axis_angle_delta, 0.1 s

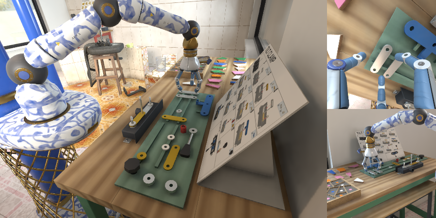R 528 396 900, 1 -1 -100, -1 -100 1, 74, tips 0 -48 146, 37 22 146, -38 22 146. Base. Camera 704 -356 1246, -34 79 -52, 93 36 -6

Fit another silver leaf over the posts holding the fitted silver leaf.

position: 0.0 0.0 0.0; rotation: 0.38 -0.15 0.91 0.2; gripper: 7.7; thumb: 0.0 0.1 0.0; index: 0.3 0.1 0.0; middle: -0.3 0.1 0.0
base: 0.0 0.0 0.0
